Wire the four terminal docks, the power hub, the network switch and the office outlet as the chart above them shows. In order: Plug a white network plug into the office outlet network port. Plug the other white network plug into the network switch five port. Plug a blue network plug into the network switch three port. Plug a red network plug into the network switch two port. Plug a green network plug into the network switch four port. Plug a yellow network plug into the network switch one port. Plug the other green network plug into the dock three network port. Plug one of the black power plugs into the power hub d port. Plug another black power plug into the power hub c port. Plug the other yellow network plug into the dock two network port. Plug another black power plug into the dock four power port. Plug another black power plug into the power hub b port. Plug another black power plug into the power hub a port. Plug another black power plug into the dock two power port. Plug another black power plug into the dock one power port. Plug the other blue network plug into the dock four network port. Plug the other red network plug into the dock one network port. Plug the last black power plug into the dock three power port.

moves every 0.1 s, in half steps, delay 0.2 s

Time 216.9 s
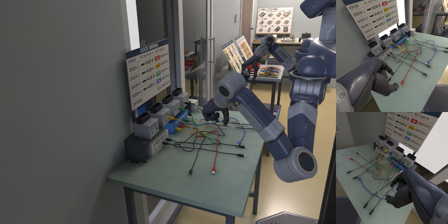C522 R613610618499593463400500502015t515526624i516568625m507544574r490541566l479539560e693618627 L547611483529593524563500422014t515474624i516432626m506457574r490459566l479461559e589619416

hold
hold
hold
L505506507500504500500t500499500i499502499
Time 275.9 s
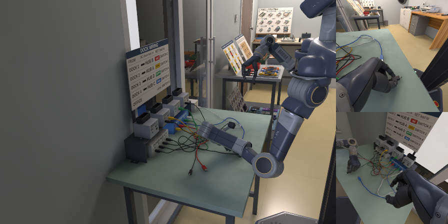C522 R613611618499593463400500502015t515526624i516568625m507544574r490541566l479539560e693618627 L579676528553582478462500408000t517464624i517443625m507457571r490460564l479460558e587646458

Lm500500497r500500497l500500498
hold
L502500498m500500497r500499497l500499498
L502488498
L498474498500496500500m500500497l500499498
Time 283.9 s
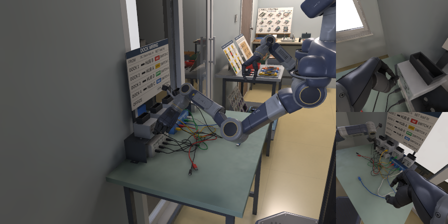C522 R614611618499593463400500502015t515526624i516568625m507544574r490541566l479539560e693618627 L483644536455586523546500589000t515461623i516441625m507455563r490457556l478458551e562625489

L483500514
L484500517500500502500t509466481i510542474
L487502515t509466480i509541475
L489502513502502502500
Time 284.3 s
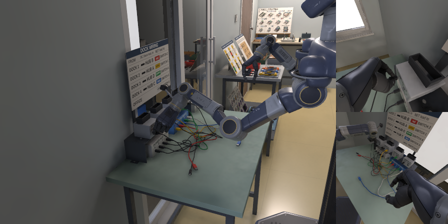C522 R614610618499593463400500502015t515526624i516568625m507544574r490541566l479539560e693618627 L481644537455587522544499590000t510459622i515440625m507455563r490457556l478458551e562624491

hold
L493500509
Lt510468483i509540477
L496500504t510471485i508538479
L500500500t510472486i508537481
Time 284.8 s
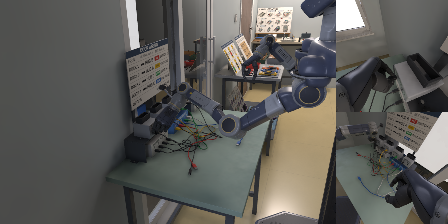C522 R614610618499593463400500502015t515526624i516568625m507544574r490541566l479539560e693618627 L480644538455587522543500590000t509458621i515439626m507455563r490457556l478458551e561623492

L502500498t509473487i507535482
L502500496t508474487i507534483
L502500496i506533484
Li506532484
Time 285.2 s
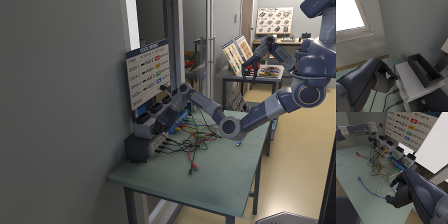C522 R613611619499593463400500502015t515526624i516568625m507544574r490541566l479539560e693618627 L481644537455586522544500590000t511460622i516440625m507455563r490457556l478458551e562624491

Lt506474488
hold
R500500496 Lt504480492i504524490
R497506490500502500500 Lt501493498i501508498
R494516479498506500500 Lt501500500i501499500
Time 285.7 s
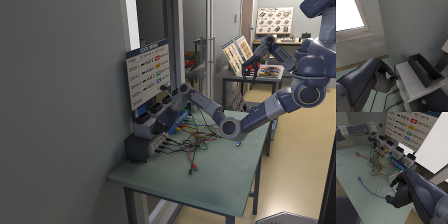C522 R613611619499593463400500502015t515526624i516568625m507544574r490541566l479539560e693618627 L481644537454586523544500590000t512461623i516441626m507455563r490457556l478458551e562624491

R487532463496510500500 L500500498t501501500i501498500
R479548446494516501500 Lt500502500i500497500
R472562429492520501500 Lt501503500i500496500
R469570419492522501500e496568437 L500496496t502511500i499493499m500501505r500502504l501502502
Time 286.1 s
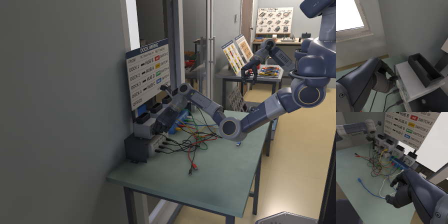C522 R611616613497592461400500508015t515526624i516568625m507544574r490541566l479539560e693622624 L481644537455586523544500590001t511463623i516438626m507455563r490457556l478458551e562625490

R467574417492522501500e495572423 L509488493t503511501i499496500m500501504r500501503l500501503
R469572419492522503500e490574407 L517478489t502507501i499498500m499500507r500502507l501502505
R474560427492520503500e489566403 L521472488m499500506r500500504l500501503
R479550440494518503500e491552403 L525470486m500500506r500500504
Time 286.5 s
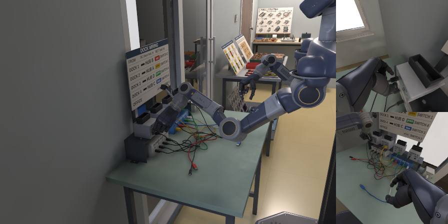C522 R603632596489589455403501524015t515526624i516568625m507544574r490541566l479539560e692637610 L482642536455586523544499590014t514473624i515432626m507456567r490458559l478459553e562625490

R479546448496516502500e500534416 L528470484t501500500r500500502l500500502
R482538456498512502500e539486491 L528472482500506500500m500500502r500500502
R487532463498510502500e560456546 L528476480500512498500r500500502
R493532467496508502500e546460546 L532480479498516498500l500500502
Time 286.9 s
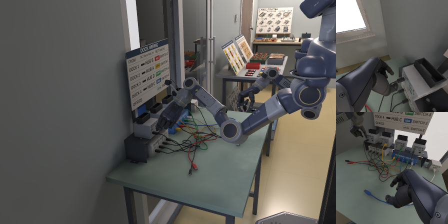C522 R597643583481586453407500537015t515526624i516568625m507544574r490541566l479539560e691649589 L487636533455586523545499589015t515474624i515432626m507457573r490459564l478460557e562626488

R491530467496508502500e525472530 L532480477498516500500r500501501
R489530465496510502500e514482519 L530480477500518500500r500501501
R484542454496512502500e507486515 L537478467500530498500
R479560442494516501500e497494516 L548478454496546496500
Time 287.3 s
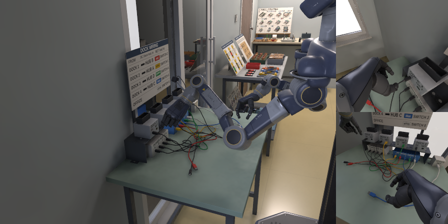C522 R595650575477585452410500543015t515526624i516568625m507544574r490541566l479539560e701641597 L494631529458586528555500583015t515474624i515432626m506457574r490459566l478460559e564630482

R479566442496514504500e490496517 L555476447496558498500l501501500e531530424
R484564456498510504500e486498519 L557478447496560498500e535528427
R490552473e486498517 L557478447496560498500
R495536488e491498511 L555476449496560498500
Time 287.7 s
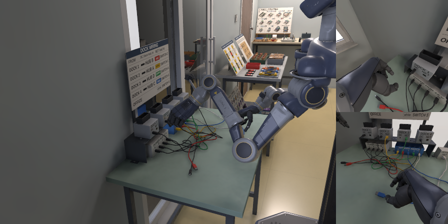C522 R590663564471582451415500552015t515526624i516568625m507544574r490541566l479539560e701639600 L505627519472588539581500558015t515474624i515432626m506457574r490460566l479461559e569636469

R498520496e495498506 L555476451496560498500
L555476451496560498500
L555476449496560500500
L557476449496562500500
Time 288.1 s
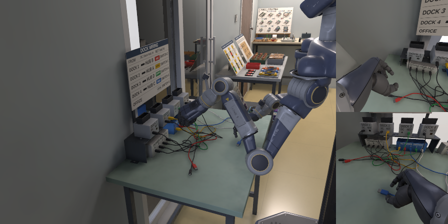C522 R589670561470582451415500553015t515526624i516568625m507544574r490541566l479539560e699639603 L518622509493589544599500516015t515474624i515432626m506457574r490460566l479461559e577640456

L557478451494562499500e507482446
L554478453494560501500e507470424
L557476451496560502500e512460415
L557476451496560500500e518454415
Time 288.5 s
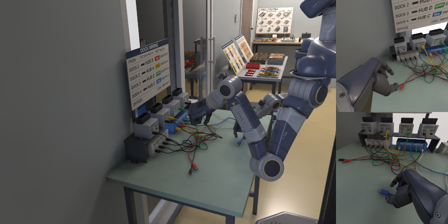C522 R589670561470582451415500553015t515526624i516568625m507544574r490541566l479539560e699639603 L531617498511591539596501471015t515474624i515432626m506457574r490460566l479461559e580638446

L552478455496556500500e519452425
L548482460498550500500e518456437
L535486471498538500500e512466455
L522490482498524500500e507476472
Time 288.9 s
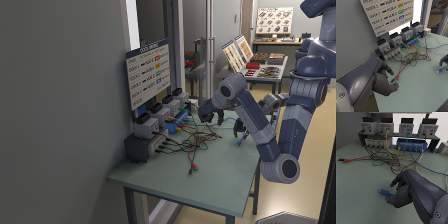C522 R589670561470582452415500553015t515526624i516568625m507544574r490541566l479539560e699639603 L543612487525593529574501433015t515474624i515432626m506457574r490460566l479461559e584629428

L513494491500512498500e503486486
hold
L502498500500500500500
hold
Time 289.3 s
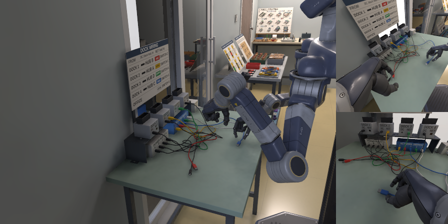C522 R588670561470582452415500553015t515526624i516568625m507544574r490541566l479539560e699639603 L547611483529593524563501422015t515474624i515432626m506457574r490460566l479461559e586624421

L502500500
hold
R500504498
R497514492e489500509
R493522485t500504500i499497500e480500516
R491528483e476502516
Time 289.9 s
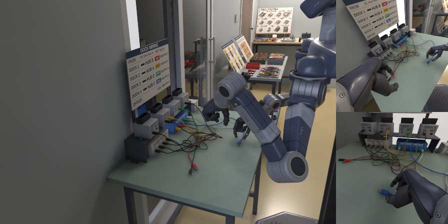C522 R588670561470582452415500553015t515526624i516568625m507544574r490541566l479539560e699639603 L547611483529593524563501422015t515474624i515432626m506457574r490460566l479461559e586624421

R491524485500498500500t500504500i500496500e479502512
R497512492t500504500i500496500e489502507
Ri501496500e498500502
Rt499503500i500496500
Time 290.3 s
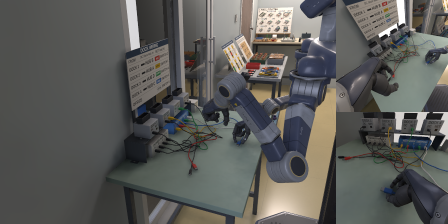C522 R586676558470582451415500552010t515530624i515565625m507544574r490541566l479539560e694639606 L547611483529593524563501422015t515474624i515432626m506457574r490460566l479461559e586624421

Rt499504500i500496500
Rt499504500i500496500
Rt499503500i500499500
Rt500508497i501492497m500500499l500500499 L502498500
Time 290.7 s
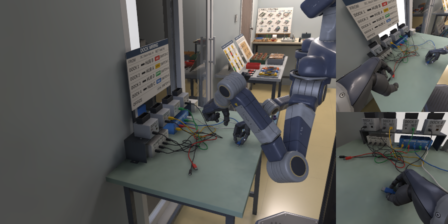C522 R586676558470582451415500552005t516532625i515561625m507544574r490541566l479539560e694639607 L547611483529593524563501422015t515474624i515432626m506457574r490460566l479461559e586624421

Rt501519493i503482493m500500497r500500497l501500498
Rt502528488i505474488l501500497
R502502500m500500497r500500497
Ri505475488m500500497r500500497l501500497
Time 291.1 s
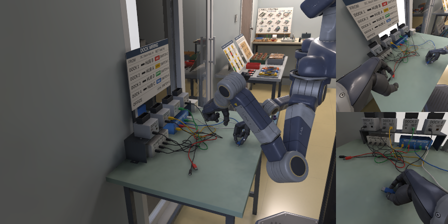C522 R586676558470582451415500552002t517534624i516558625m507544572r490541564l479539558e693639607 L547611483529593524563501422015t515474624i515432626m506457574r490460566l479461559e586624421

Rm500500497r500500497
R502498500m500500497r500500497l500500498
R502486502m500500497r500500497l500500498e491494515
R500468504500502500500t501522491i504479491m500500497l500500498e481488530
